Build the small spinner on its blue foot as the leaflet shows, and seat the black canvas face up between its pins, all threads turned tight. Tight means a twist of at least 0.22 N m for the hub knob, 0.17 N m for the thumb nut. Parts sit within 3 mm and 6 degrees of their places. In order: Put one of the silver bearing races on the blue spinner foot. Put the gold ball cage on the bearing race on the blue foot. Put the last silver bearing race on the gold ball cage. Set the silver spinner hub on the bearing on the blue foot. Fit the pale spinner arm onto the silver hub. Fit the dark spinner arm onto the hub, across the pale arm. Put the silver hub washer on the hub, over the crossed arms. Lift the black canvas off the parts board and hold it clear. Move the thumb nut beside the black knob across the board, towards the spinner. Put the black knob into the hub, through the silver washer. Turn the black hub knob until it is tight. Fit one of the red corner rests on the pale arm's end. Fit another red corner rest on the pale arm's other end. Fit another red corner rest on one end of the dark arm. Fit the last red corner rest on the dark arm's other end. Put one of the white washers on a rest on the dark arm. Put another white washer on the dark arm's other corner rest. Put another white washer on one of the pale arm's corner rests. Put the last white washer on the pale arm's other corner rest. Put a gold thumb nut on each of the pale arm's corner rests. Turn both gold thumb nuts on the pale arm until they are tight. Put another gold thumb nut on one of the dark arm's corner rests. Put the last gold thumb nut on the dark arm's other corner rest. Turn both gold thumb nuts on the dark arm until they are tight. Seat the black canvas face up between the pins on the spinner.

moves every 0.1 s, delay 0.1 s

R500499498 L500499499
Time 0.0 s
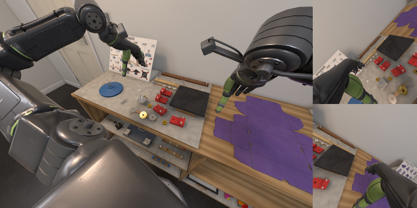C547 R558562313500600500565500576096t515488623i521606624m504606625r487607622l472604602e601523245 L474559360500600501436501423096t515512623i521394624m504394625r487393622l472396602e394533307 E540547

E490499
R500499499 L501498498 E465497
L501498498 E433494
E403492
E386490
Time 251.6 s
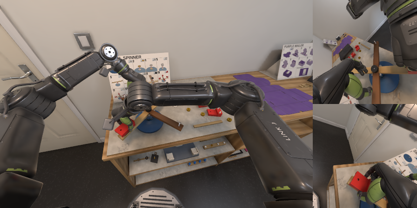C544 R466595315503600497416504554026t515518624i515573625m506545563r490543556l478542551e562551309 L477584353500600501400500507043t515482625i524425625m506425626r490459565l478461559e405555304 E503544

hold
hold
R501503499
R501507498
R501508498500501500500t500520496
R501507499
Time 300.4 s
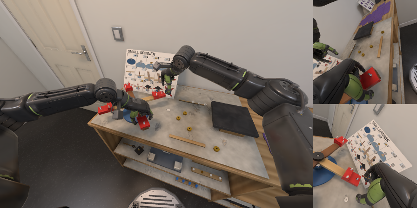C544 R513585373500600500467500594038t515510625i515583626m506544574r490540566l478539559e582549304 L482601327500600500407500462039t515490624i515417625m506456572r490460562l478461556e389556293 E503544

L501479499m500500501l500500502
L501473498r500500501
L501474498
L501481499
R501499499 L501491499
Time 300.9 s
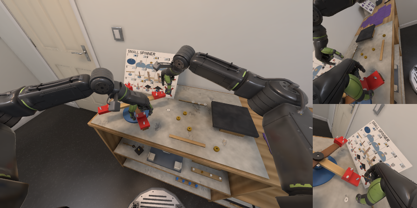C544 R513585373500600500467500594038t515510625i515583626m506544574r490540566l478539559e582549304 L482590327500600501407500462038t515490624i515417625m506457574r490460566l479461559e390552293 E503544

hold
L500499499
hold
Ri500501500
Rt500495501i500507501
Rt500487500i500515500
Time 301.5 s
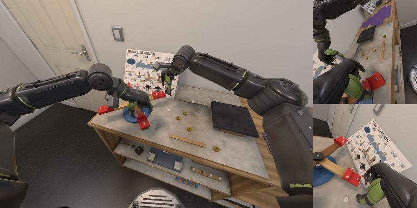C544 R513585373500600500467500594039t515510625i515584626m506544574r490540566l478539559e582549304 L482588327500600500407500462038t515490624i515417625m506457574r490460566l479461559e390551293 E503544

Rt500482499i500519498
Rt500484498i500515497
Rt500490498
hold
hold
hold
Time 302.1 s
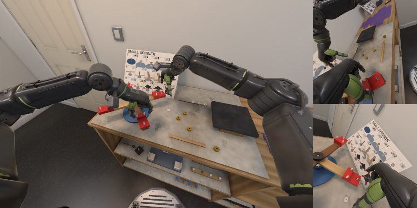C544 R513585373500600500467500594072t515488623i515606624m506544574r490540566l478539559e582549304 L482588327500600500407500462038t515490624i515417625m506457574r490460566l479461559e390551293 E503544

Lt500501500i500499500
Lt500505501i500493501
Lt500513500i500485500
Lt500518499i500482499
Lt500517498i500486498
Li500492498
hold
